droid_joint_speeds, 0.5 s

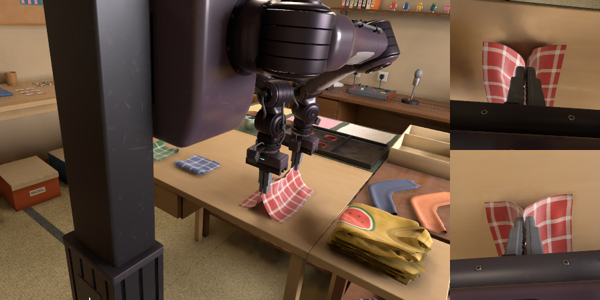R joints 89 9 -122 68 -52 6 -27, 570 -46 859, 12 6 -99, 1 -100 -6, 3. L joints 89 -2 -118 97 -63 -9 9, 357 -53 862, 7 0 -100, -1 100 0, 3. Torso joints 798. Base. Camera -387 -456 1332, 74 55 -39, 62 -78 6

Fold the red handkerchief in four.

[0.10, 0.09, 0.12, 0.20, -0.05, -0.03, 0.07, 1.00, 0.14, 0.15, 0.10, 0.22, -0.09, 0.11, 0.06, 1.00, -0.001, 0.000, 0.000, 0.000]
